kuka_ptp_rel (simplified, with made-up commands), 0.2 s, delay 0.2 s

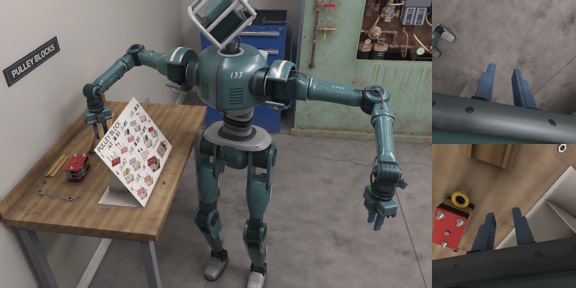R joints 96 117 -108 112 -94 75 -64, 238 -542 126, 8 5 -100, -86 50 -4, 27. L joints 94 96 -112 84 -88 72 -66, 309 622 100, 0 0 -100, 80 60 0, 26. Torso joints 496. Base. Camera 1339 565 1042, -75 -37 -56, -42 91 -4

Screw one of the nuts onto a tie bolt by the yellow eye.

R: PTP_REL {A1 -0.89, A2 7.03, A3 -3.00, A4 3.42, A5 -3.59, A6 -1.54, A7 -5.94}
L: PTP_REL {A1 -0.15, A2 -0.09, A3 -0.23, A4 -0.05, A5 0.07, A6 -0.37, A7 0.03}
SET_torso({t1 2.0})
